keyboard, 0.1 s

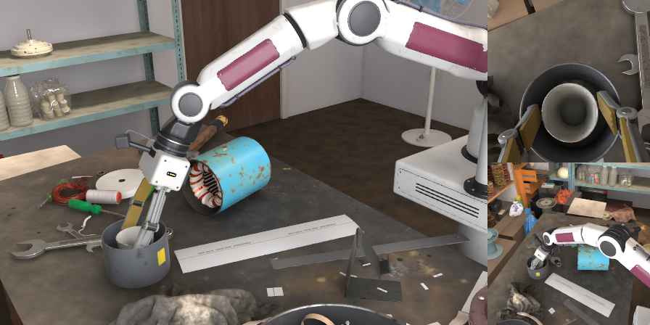R -228 528 888, -43 88 -19, -41 0 91, 78. Camera 610, -1 40 92, 100 4 0

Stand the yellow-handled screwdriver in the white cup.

-
